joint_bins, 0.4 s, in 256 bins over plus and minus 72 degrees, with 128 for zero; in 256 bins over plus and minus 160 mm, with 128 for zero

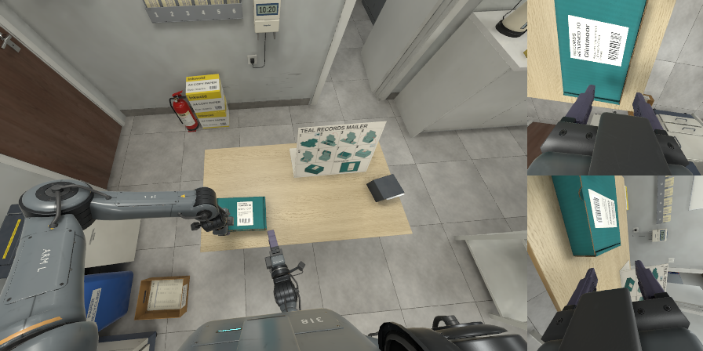R joints -25 19 -68 99 62 -2 -82, 233 -42 947, 90 11 -42, 42 5 91, 70. L joints 73 32 -119 113 -58 -29 74, 310 148 958, 3 -1 -100, -100 5 -3, 71. Torso joints 639. Base. Camera 215 -5 1746, 36 -3 -93, -9 -100 0

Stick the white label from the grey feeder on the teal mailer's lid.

128 128 128 128 128 128 128 190 134 147 126 141 128 127 120 191 128 128 128 128
